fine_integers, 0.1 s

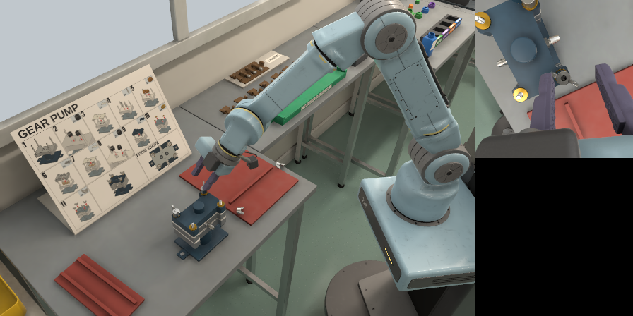R 632 -3 161, 52 9 -85, 48 -86 19, 38. Base. Camera 641 688 884, -9 -73 -68, -99 12 0
63227,-298,16127,28559,8210,8380,3825,0,0,0

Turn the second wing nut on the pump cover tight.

63221,-404,16097,28302,10270,7111,3825,8,6,1
